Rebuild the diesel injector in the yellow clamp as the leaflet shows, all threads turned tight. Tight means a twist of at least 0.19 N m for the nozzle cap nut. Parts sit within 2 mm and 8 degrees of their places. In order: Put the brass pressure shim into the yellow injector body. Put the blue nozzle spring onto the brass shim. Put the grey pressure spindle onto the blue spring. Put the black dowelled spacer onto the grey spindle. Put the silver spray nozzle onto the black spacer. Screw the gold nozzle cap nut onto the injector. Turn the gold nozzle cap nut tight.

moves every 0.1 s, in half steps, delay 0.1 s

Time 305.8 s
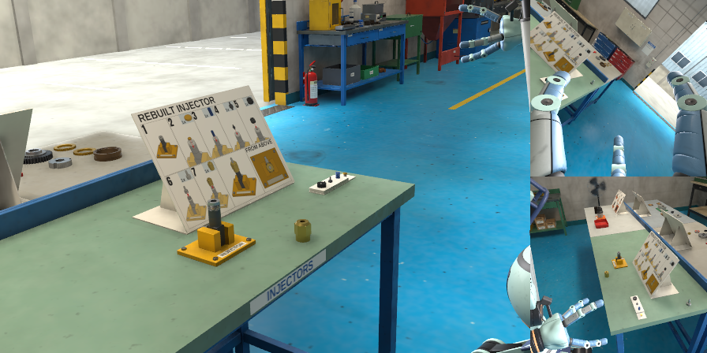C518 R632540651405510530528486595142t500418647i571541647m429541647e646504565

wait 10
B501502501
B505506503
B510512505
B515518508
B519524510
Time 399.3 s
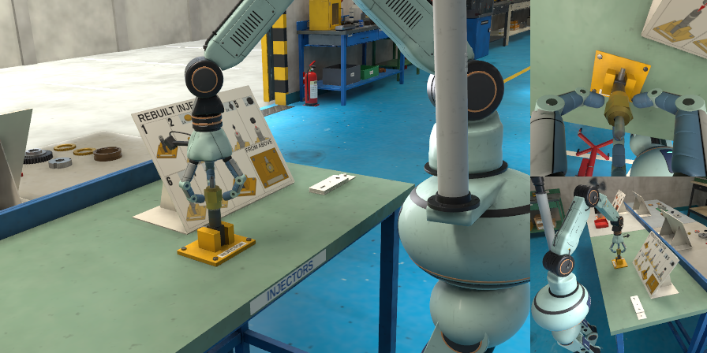C518 R469604529500600500571500571043t500470632i526515632m474515632e535486539

R500500500500386500500
R500500500500386500500
R500500500498384500500
R500500500498384500500
R500500502500386500500
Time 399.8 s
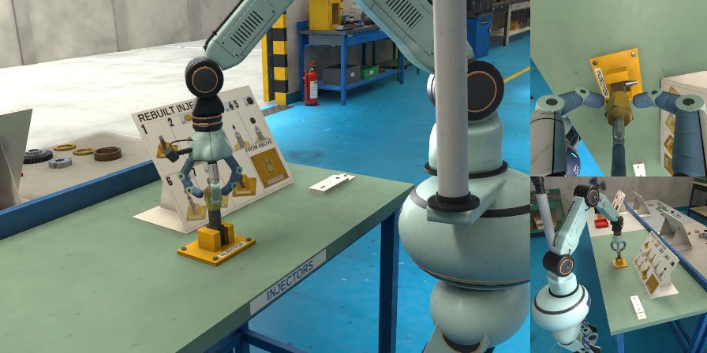C518 R469604529500600500470500595043t500470632i526515632m474515632e535486539

R500500500500384500500
R500500500500384498500
R500500500500384498500
R500500500498384500500
R500500500498384500500
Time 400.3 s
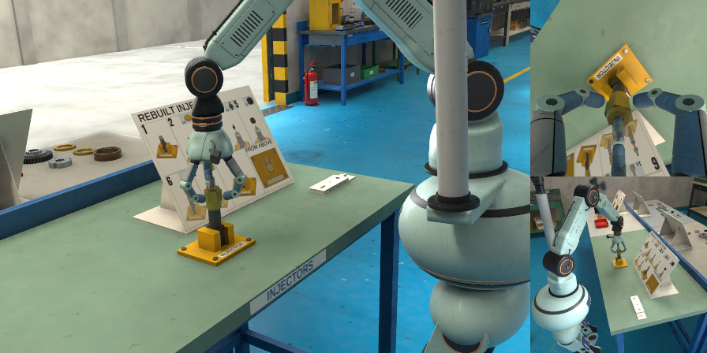C518 R469604529500600500402500518043t500470632i526515632m474515632e535486539

R500500500500386500500
R500500500500384500500
R500500500498386500500
R500500500498384500500t500506500i496498500m504498500
R500500500500384500500
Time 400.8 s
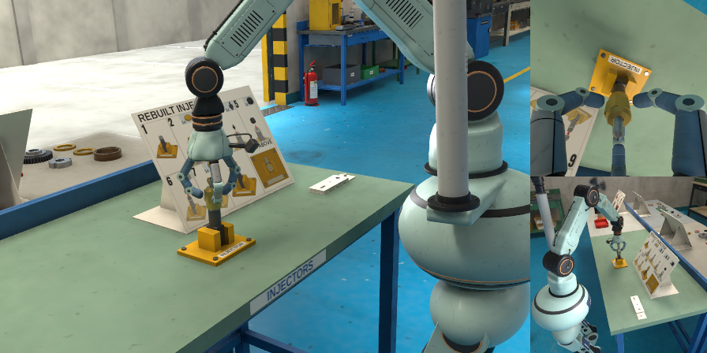C518 R469604529500600500438500421043t500470632i526515632m474515632e535486539

R500500500500410500500t500505500m504498500
R500500500500456500500t500503500i496498500m504497500
R500500500500488500500t500502500m504497500
Rt500502500i496498500m504497500
Rt500498500i496498501m500501500
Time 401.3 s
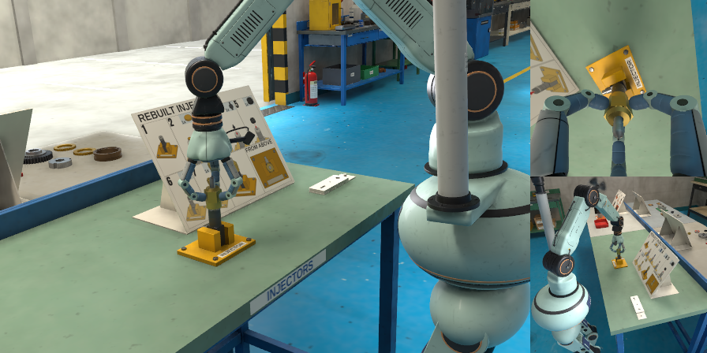C518 R469604529500600500497500400031t500477633i520512632m480512633e535486539

R500500500500526500500t500499499i500499500m501500499
R500502500502568500500t500504497i494497496m507496495
R500502500502598500500t500509495i489494492m513492492
R500500500500610500500t500511494i485492489m516490489
R500498500500610500500t500512494i484492489m517490489
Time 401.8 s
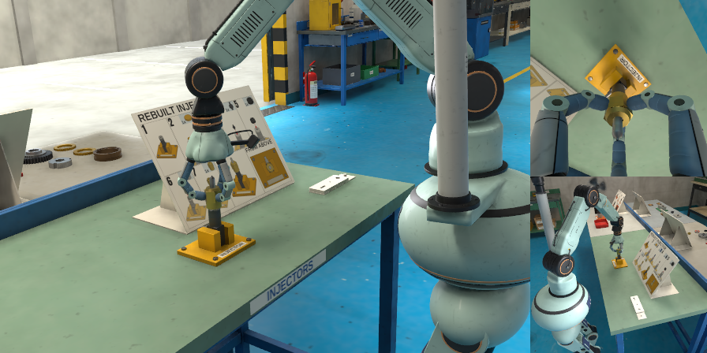C518 R469604529500600500455500411028t500477631i519510632m481512632e535486539

R500498502500608500500t500513493i483491488m519489487
R500498502500608500500
R500500500500608500500i483490487
R500500500500610500500i483489487
R500500502500608500500
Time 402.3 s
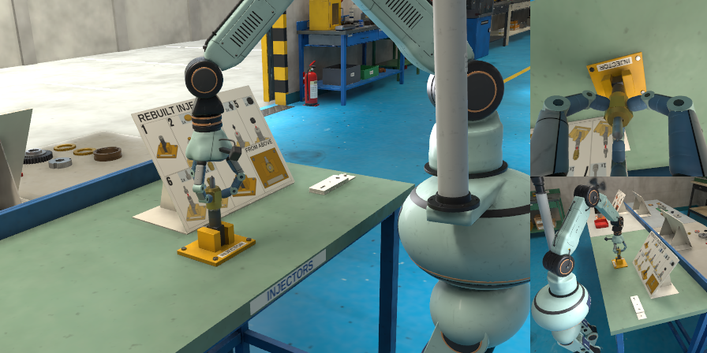C518 R469604529500600500400500493027t500478632i518511632m481511632e535487539

R502500502502610500500
R502500500502608500500
R502500500500608500500
R502500500500610500500
R502500500502610500500i484489488m520490486
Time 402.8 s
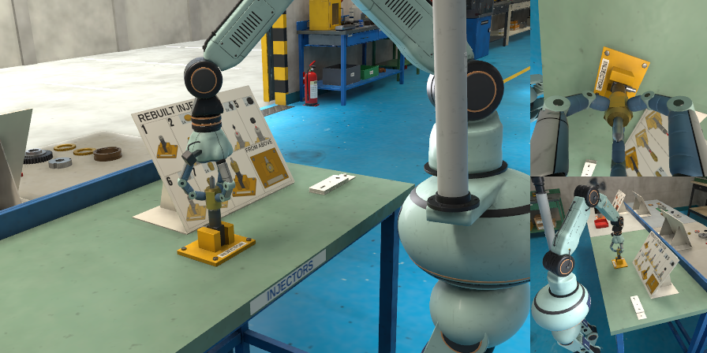C518 R468604529500600500442500581027t500478632i518511632m481511632e535487539

R502500500502608500500
R502500500502602500500
R502500500500592500500
R502500500500582500500
R502500500502576500500
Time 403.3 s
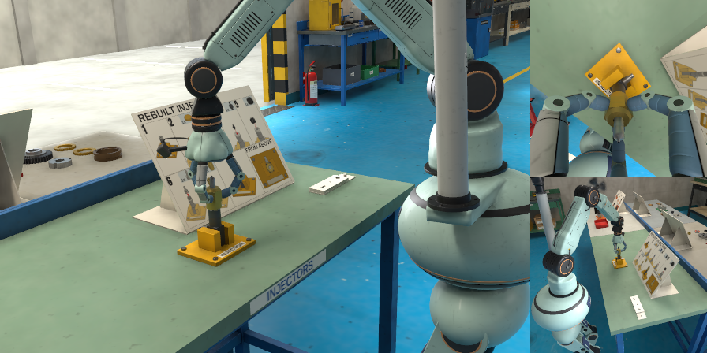C518 R469604529500600500534500594027t500478632i518511632m481511632e535487539

R502500500502576500500t500512493i484490489m518491487
R500500500500576500500t500513492i481490487m518490486
R500500500500562500500
R498500502500532500500i479492486m516487486
Rt500514491i478494487m514486487
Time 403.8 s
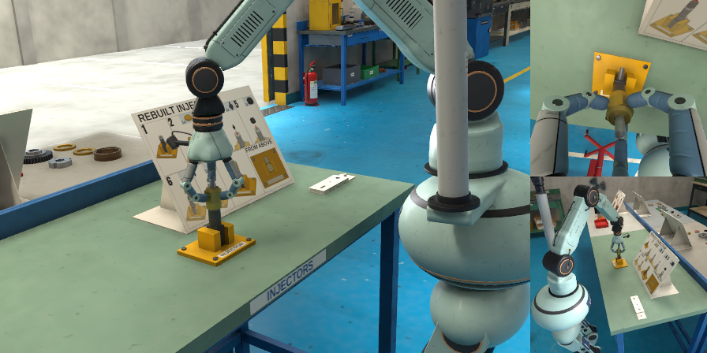C518 R469604529500600500585500553029t500477632i523508632m485515632e535486539

hold
Ri477495487m513484487
Rt500508496i488496494m508492494
Rt500499500i500499500m501500500
Rt500498500i502501500m499501500
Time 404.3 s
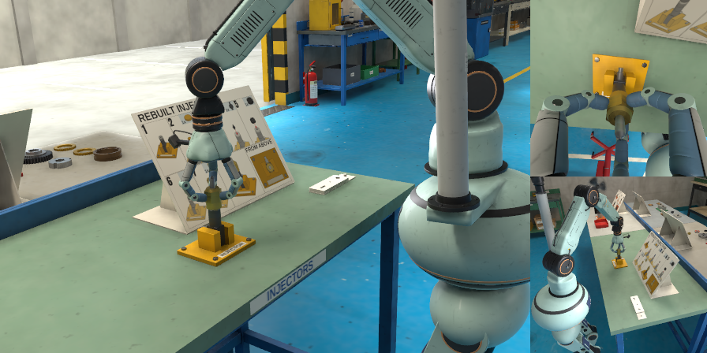C518 R469604529500600500587500550029t500477633i522507633m485515632e535486539

Rt500496500i504502500m497502500
Rt500490501i509507502m489505500
Rt500486504i509509505m484506505
Rt500491504i505508504m488502505
Rt500497503m493499504
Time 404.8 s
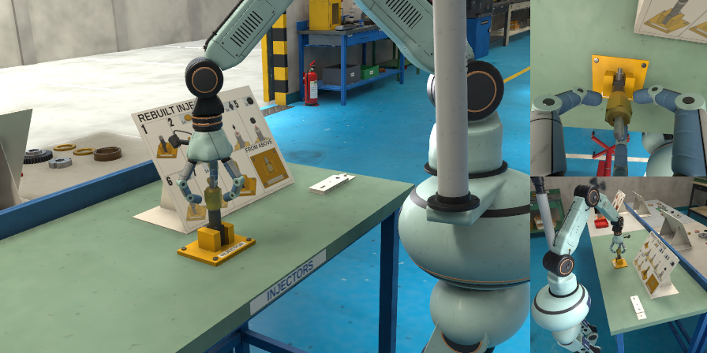C518 R469604529500600500587500549053t500464635i531514636m473521635e535486539

Rt500501501
Rm500498500
hold
Ri500501500
hold
hold
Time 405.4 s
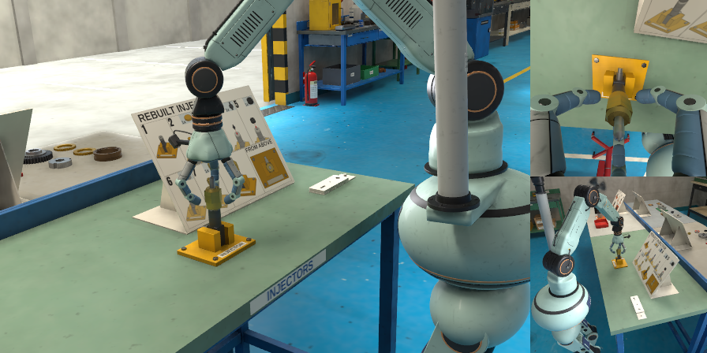C518 R469604529500600500587500549056t500464637i531518637m469518637e535486539

R500486500t500494508i506504509m494503508
R500468500
R502446500
R502426500500500506500
R510416501497500520500
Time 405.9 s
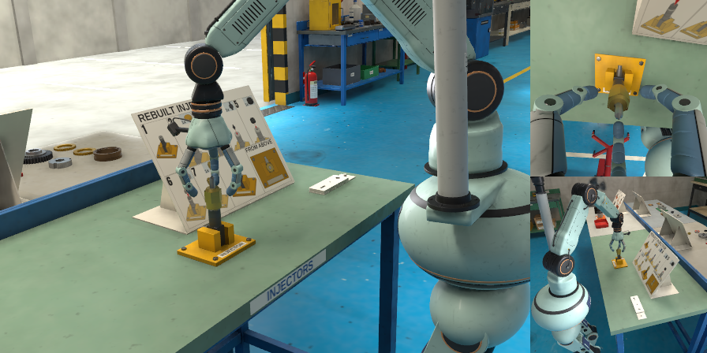C518 R469595529499600500587501549069t500458645i537522646m463521645e538484540

R522420503496500534500
R544428505495500544500t500499500
R562444506495500546500
R571462508495500542500
R569476508496500536500
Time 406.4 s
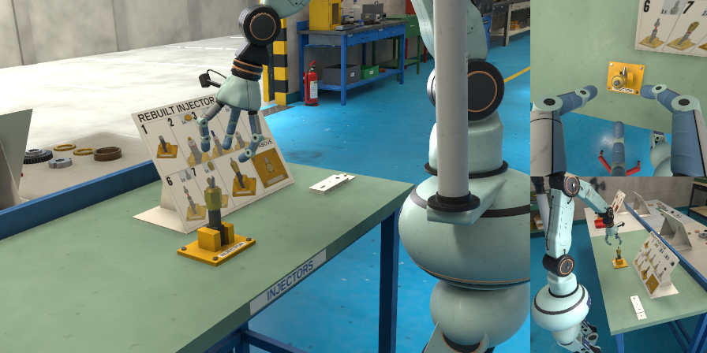C518 R479577530464593496581533549070t500457645i537522646m463521645e566467543

R555486507497500522500
R536492504499500510500
R516496501
R504500500
hold
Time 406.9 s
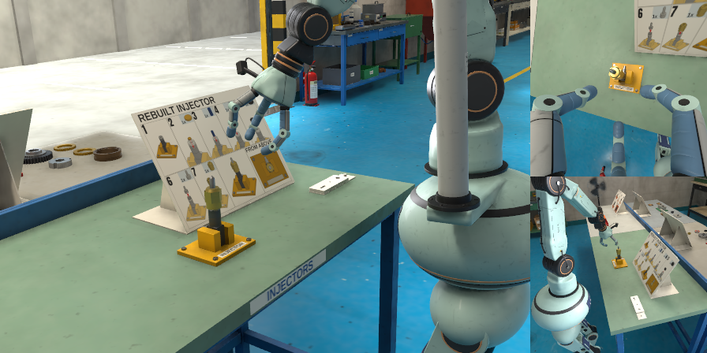C518 R489573531450586495575546548070t500457645i537522646m463521645e585462546

hold
hold
hold
hold
hold
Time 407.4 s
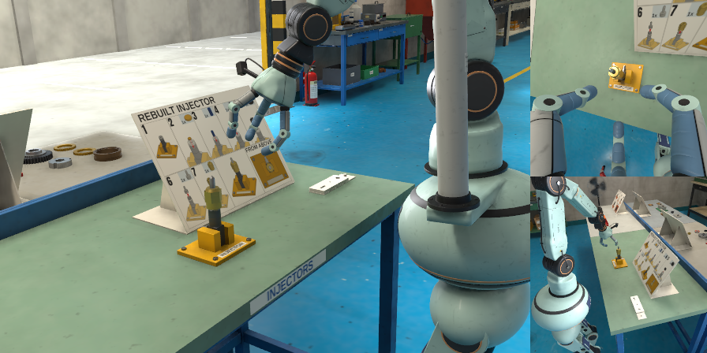C518 R489573532450587495575546548070t500457645i537522646m463521645e585462546

hold
hold
hold
hold
hold
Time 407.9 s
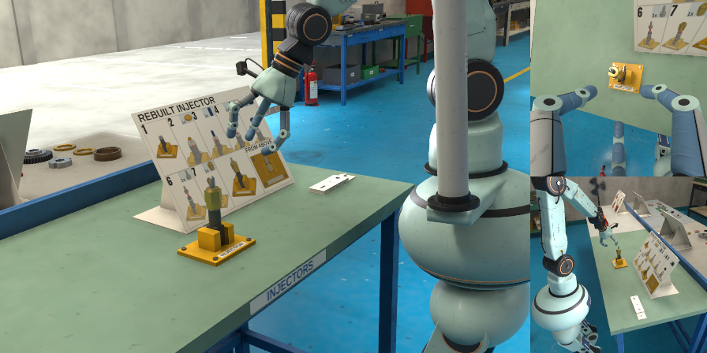C518 R489573532450587495575546548070t500457645i537522646m463521645e585462546

done
